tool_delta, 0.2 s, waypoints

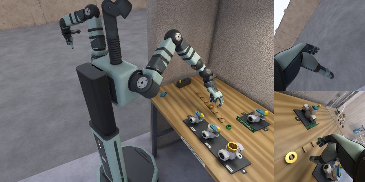R 431 723 841, 1 100 0, 52 -1 -85, 44, tips 12 11 104, 20 67 105, 5 68 105, -8 34 56. L -549 492 1355, -2 100 2, 41 2 -91, 81, tips 13 10 103, 18 -89 104, 3 -89 105, -11 -90 102. Base. Camera 810, -4 58 81, 100 7 0

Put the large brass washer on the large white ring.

R524467517500500506501t500499500m500500500r500500500 L500500500500500500500 B500500500
